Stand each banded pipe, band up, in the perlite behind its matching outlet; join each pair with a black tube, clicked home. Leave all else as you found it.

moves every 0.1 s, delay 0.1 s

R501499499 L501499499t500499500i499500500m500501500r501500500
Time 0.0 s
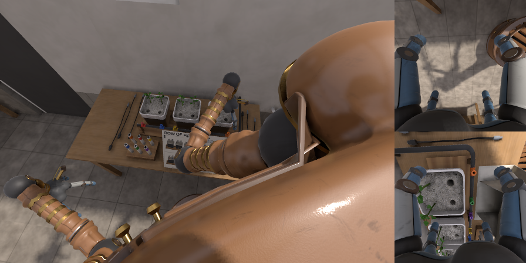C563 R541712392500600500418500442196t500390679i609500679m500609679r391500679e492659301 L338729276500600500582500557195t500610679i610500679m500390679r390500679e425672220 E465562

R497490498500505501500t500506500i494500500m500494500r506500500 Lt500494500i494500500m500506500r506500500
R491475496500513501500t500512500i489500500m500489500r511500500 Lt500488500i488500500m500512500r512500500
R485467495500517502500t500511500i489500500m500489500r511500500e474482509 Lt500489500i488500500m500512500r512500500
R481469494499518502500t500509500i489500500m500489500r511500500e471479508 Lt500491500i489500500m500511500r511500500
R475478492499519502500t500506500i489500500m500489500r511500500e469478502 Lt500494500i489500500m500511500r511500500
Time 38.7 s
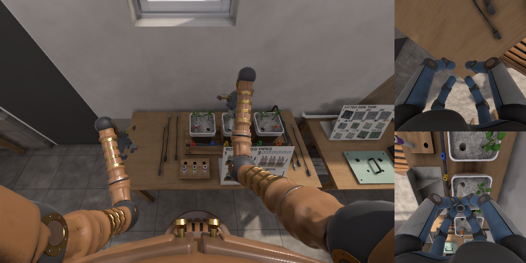C558 R556695404500600500570501571014t500484677i516500677m500517677r483500677e546656304 L392730359500600500600500500040t500530679i530500679m500470679r470500679e432673263 E500557

R500506501
R500503499
hold
hold
hold
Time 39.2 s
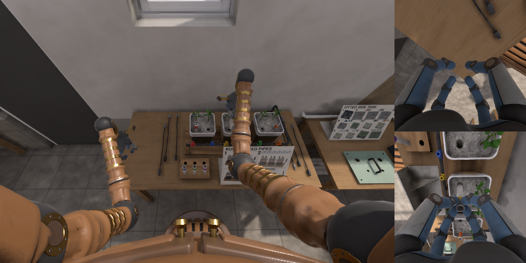C558 R557699406500600500570500571014t500484677i516500677m500517677r483500677e546655306 L392730360500600500600500500040t500530679i530500679m500470679r470500679e432673264 E500557

R499504499
R498509499
R499516499
R500523499t500527481m499463473r534498475
R501532498
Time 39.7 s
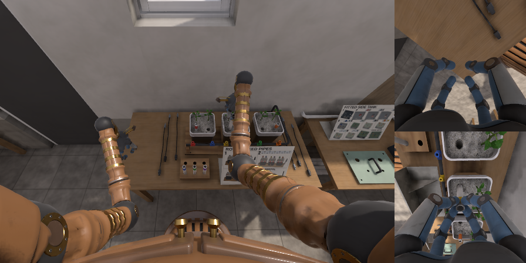C558 R556703406500600500570500571014t500484677i516500677m500517677r483500677e546656305 L392730360500600500600500500040t500530679i530500679m500470679r470500679e432673264 E500557

R501538499
R501537499501500500500
R501532498
R501522498
R501512499
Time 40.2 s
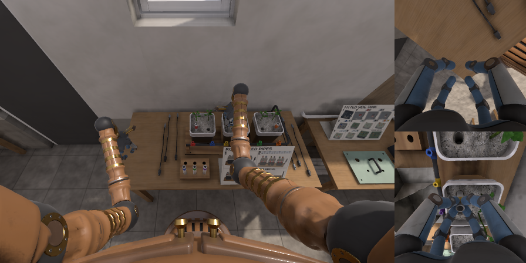C558 R556722406500600500570500571014t500484677i516500677m500517677r483500677e547658302 L392730360500600500600500500040t500530679i530500679m500470679r470500679e432673264 E500557

R500504499
R501504498
hold
hold
R501503499t500521486i474500483m499471481r527499482
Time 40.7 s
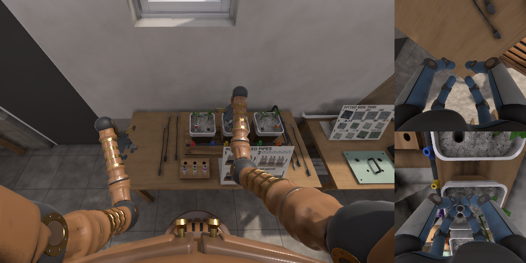C558 R556725407500600501570499571014t500484677i516500677m500517677r483500677e548658302 L392730360500600500600500500040t500530679i530500679m500470679r470500679e432673265 E500557

R501501499t500507496i491500495m500490495r510500495
R501499498t500499500i501500500m500501500r499500500
R501494498t500499500i501500500
R500483497t500499500i501500500m500501500r499500500
R497473494t500498499i501500499m500501499r499500499
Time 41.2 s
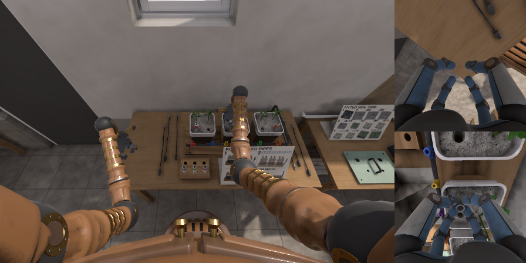C558 R556723406500600500570499571018t500482678i518500678m500519678r481500678e547658302 L392730360500600500600500500040t500530679i530500679m500470679r470500679e432673264 E500557

R491471484t500494500i506500500m500505500r494500500
R484475473501499500500t500486500i514500500m500513500r486500500
R477483463503499500500t500486501i515500501m499513498r485500501
R470490455505499500500m498502495r490500502
R467496450507499501500m499491494
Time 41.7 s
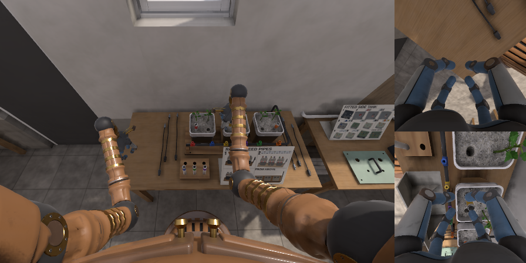C558 R548710394501600506570495571068t500467678i531500678m501555683r468500678e546664291 L392730359500600500600500500040t500530679i530500679m500470679r470500679e431673263 E500557

R468497450508499503500m500488496
R471498452506500504500m500494500
R472499453504501505500
R472503454502502505500
R472508455499502503500
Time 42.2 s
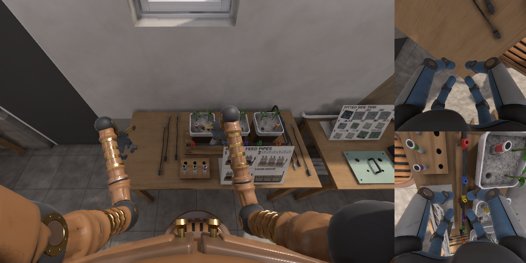C558 R531709369496598518571490570051t500465678i535500678m500536678r465500679e554674263 L392730360500600500600500500040t500530679i530500679m500470679r470500679e432673265 E500557

R473515456494501501500
R474522458491500500500
R475527460490499498500
R478530463490499497500
R484531472492499497500
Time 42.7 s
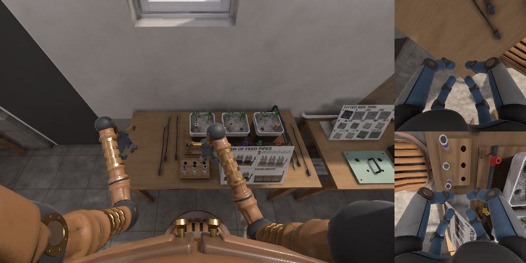C558 R517720347497600507571497570051t500465678i535500678m500535678r465500679e560676250 L392730360500600500600500500040t500530679i530500679m500470679r470500679e432673265 E500557

R490530482495499498500
R495520491
R499510497
R501503499
hold
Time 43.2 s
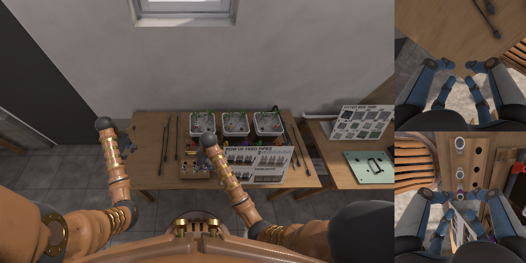C558 R513731340500600501570500571050t500465678i535500678m500535678r465500679e561676248 L392730360500600500600500500040t500530679i530500679m500470679r470500679e432673265 E500557

R501500499500500500500
hold
R501501499t500502501i498500501m500498501r503500500
R501508499t500508501i493500501m500493501r509500500
R501517499t500512500i489500500m500489500r513500500
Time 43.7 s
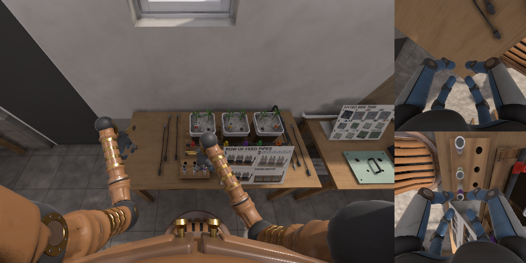C558 R513732340500600500570500571049t500466679i534500679m500535679r466500679e561676248 L392730360500600500600500500040t500530679i530500679m500470679r470500679e432673265 E500557

R501520500t500513500i487500500m500487500r513500500
R502520499t500513499i486500499m500487499r513500499
R501519499500500500500t500506499i488500499m500488499r507500499
R501517499t500505499i493500499m500494499r506500499
R501511499t500505497i493500496m500493496r508500496
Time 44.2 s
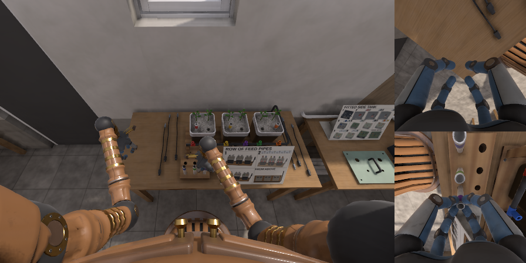C558 R513743340501600500570500571017t500482679i518500680m500519680r481500679e561676248 L392730360500600500600500500040t500530679i530500679m500470679r470500679e432673265 E500557

R501507499t500516491i479500486m500479486r524500485
Rt500525484i466500475m500466476r536500474
R502502498t500527482i463500472m500464473r538500471
R502501499m500464473r538500471
R501500499t500526482m500463473
Ri463499472
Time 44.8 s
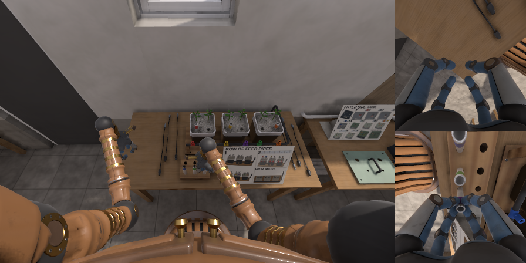C558 R513745340500600500570500571014t500485678i517500678m500518678r483500678e561676248 L392730360500600500600500500040t500530679i530500679m500470679r470500679e432673265 E500557

R501498498r538499471
R502494499
R501488499
R501478501
R503469505
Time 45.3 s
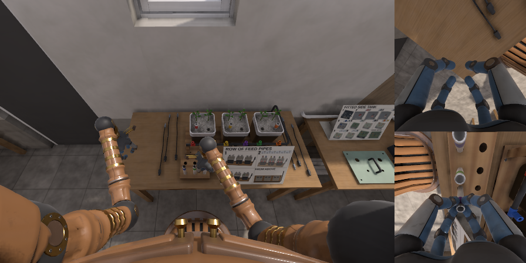C558 R513742340500600500570500571014t500485678i517500678m500518678r483500678e561676247 L392730360500600500600500500040t500530679i530500679m500470679r470500679e432673265 E500557

R507464514499501501500
R511463523497502503500
R515463530496503505500
R517462534496504506500
R517462535497504507500
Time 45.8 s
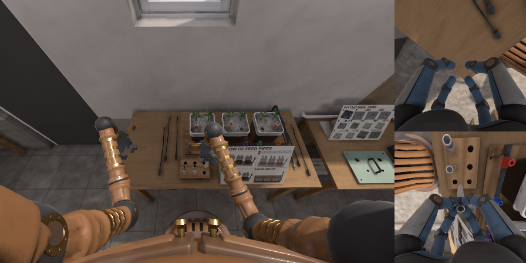C558 R517724350496600497572505569014t500485678i517500678m500518678r483500678e556675256 L392730360500600500600500500040t500530679i530500679m500470679r470500679e432673265 E500557

R517464532499503508500
R514473523501502506500e489494522
R509483514502501503500e493496513
R506488509503500502500e499498509
R506488509503500502500e506498510
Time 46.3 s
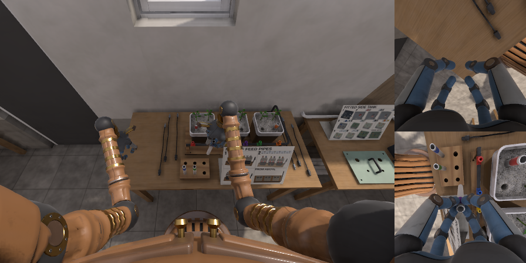C558 R524708364484599496574515566014t500485678i517500678m500518678r483500678e550672269 L392730360500600500600500500040t500530679i530500679m500470679r470500679e432673264 E500557

R506487510503500502500e509498511
R507487511503500502500e509498512
R510481517505500502500e506497513
R516473525509499502500i464498473m499463473
R526473526511497501500
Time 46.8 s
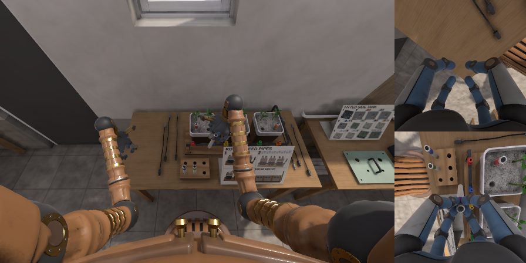C558 R527700372481598503574513566014t500485678i517500678m500518678r483500678e554671274 L392730360500600500600500500040t500530679i530500679m500470679r470500679e432673264 E500557

R535480521511496499500
R544490515508497496500
R550497512505497494500
R553499512501498492500
R552499512497500491500
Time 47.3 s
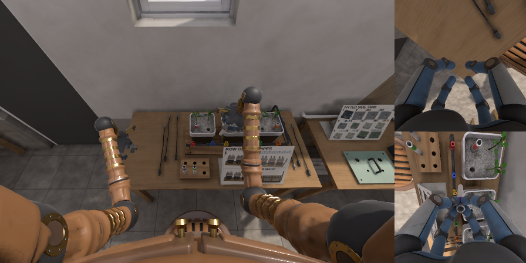C558 R547692384484597517569499572014t500485678i517500678m500518678r483500678e557670278 L392730360500600500600500500040t500530679i530500679m500470679r470500679e432673264 E500557

R538499509496500493500
R519500505
R507500502499501498500
R504499501499501498500
R504497503r538498471e508496509
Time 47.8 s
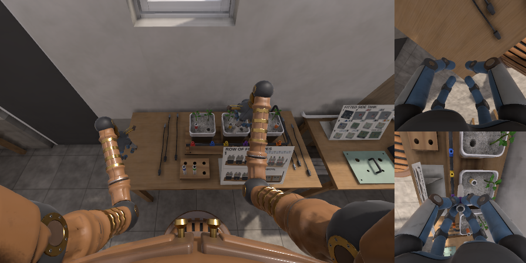C558 R564692388493599512569496572014t500485678i517500678m500518678r483500678e559668285 L392730360500600500600500500040t500530679i530500679m500470679r470500679e431673264 E500557

R504496505e518496509
R505497505499500499500e524496508
R506501502498500499500e526496506
R507502499498501500500e525496504
R506500500499501500500e521496505
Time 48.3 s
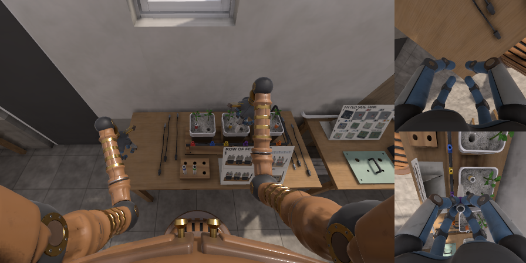C558 R566692390495599510569496573014t500484678i517500678m500518678r483500678e568666289 L392730360500600500600500500040t500530679i530500679m500470679r470500679e431673264 E500557

R505499501499500500500e517496506
R505500502499500500500e516495507
R506500502499500499500e516494506
R506499501499500499500e513494507
R505499501499500500500e509495507
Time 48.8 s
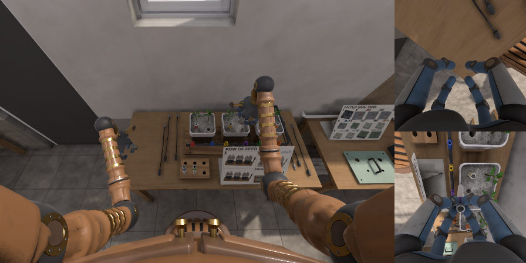C558 R569692391497600508569497572014t500484678i517500678m499518678r483500678e578664291 L392730360500600500600500500040t500530679i530500679m500470679r470500679e431673264 E500557

R505499502499500500500e508495508
R506500504498501499500e509494510
R511502517496501499500e511485523
R517504532495501498500e512476537
R515509532496501498500t499527481i464497473m499464473r539498470e509477533
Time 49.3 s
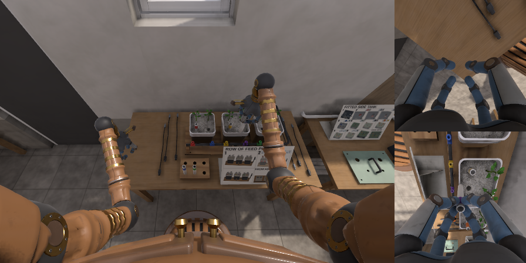C558 R573693396498600503570499571014t500484678i517500678m499518678r483500678e583660296 L392730360500600500600500500040t500530679i530500679m500470679r470500679e431673264 E500557

R509514523
R504512511
R501507503
R499503499
hold
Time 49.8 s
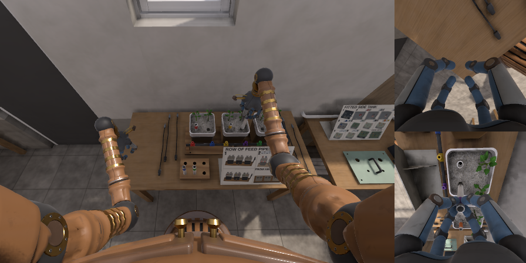C558 R578699406500600499571501571014t500484678i517500678m499518678r483500678e585654305 L392730359500600500600500500040t500530679i530500679m500470679r470500679e431673263 E500557

hold
hold
hold
hold
R499499498
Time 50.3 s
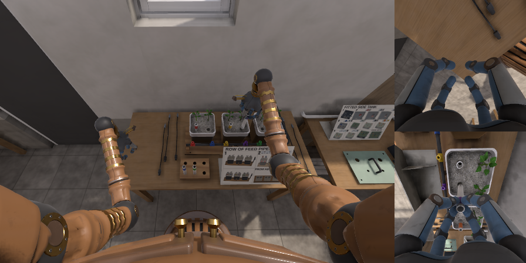C558 R578699406500600500571500571014t500484678i517500678m499518678r483500678e585654305 L392730360500600500600500500040t500530679i530500679m500470679r470500679e431673264 E500557

hold
hold
hold
R499503499t499527481m498465474
R498509498
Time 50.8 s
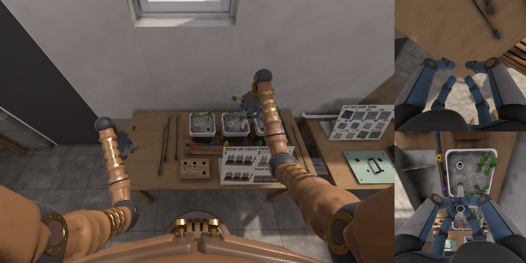C558 R577699406500600500571500571014t500484678i517500678m499518678r483500678e585654305 L392730360500600500600500500040t500530679i530500679m500470679r470500679e431673264 E500557

R499517497
R500523498
R500531499
R500538498
R500537498
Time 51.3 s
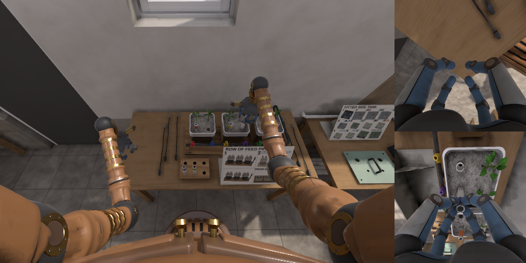C558 R577713406500600499571501571014t500484678i517500678m499518678r483499678e584656303 L392730360500600500600500500040t500530679i530500679m500470679r470500679e431673264 E500557

R500532499
R500521499t499527481i465497474m499465474r539498469
R500512498
hold
hold
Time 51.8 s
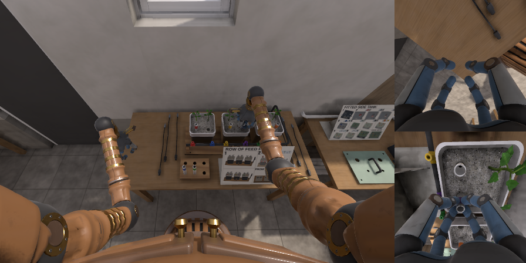C558 R577725406500600499571500571014t500484678i517500678m499517678r484499678e582657302 L392730360500600500600500500040t500530679i530500679m500470679r470500679e431673264 E500557

R501502499
hold
Rt499521487i472497482m499473483r531499479
R500501498t500507496i490499495m500490495r511499494
R500500498t500499500i501500500m500501500r499500500
R500499498t500499500
R500496499t500499499i501500499m500502499r499500499
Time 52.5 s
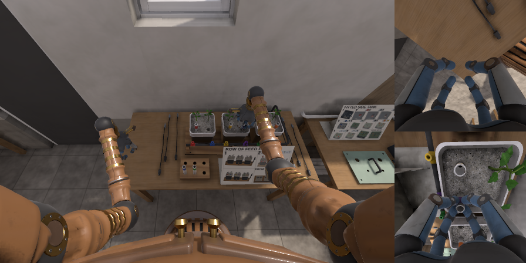C558 R577725406500600500571500571017t500482679i518500679m499519678r482499679e582657302 L392730360500600500600500500040t500530679i530500679m500470679r470500679e431673264 E500557

R500487498t500498499i502500499m500502499r499500499
R498478497t500494500i505500500m500505500r495500500
R490474491t500487500i513500500m500512501r487500500
R480476485501500500500t500485501i514500501m500514501r485500501e498505493
R468483477502501500500m501510501
